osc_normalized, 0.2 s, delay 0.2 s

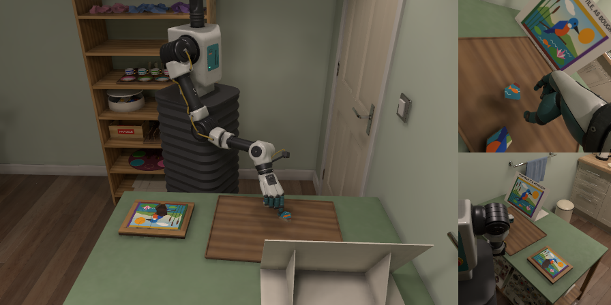R 548 -290 62, 3 0 -100, 81 -59 2, 36, tips 15 11 124, 15 82 126, 6 43 74, -10 40 66, -22 39 60. Base. Camera 1005 -1288 898, -49 73 -48, 84 55 -1

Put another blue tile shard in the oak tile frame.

[0.058, 0.043, -0.028, -0.003, 0.012, 0.074, 0.25, 0.000, 0.000, 0.000, 0.000, 0.000, 0.000, 0.000, 0.000, 0.000, 0.000, 0.000, 0.000, 0.000, 0.000, 0.000, 0.000, 0.000, 0.000]
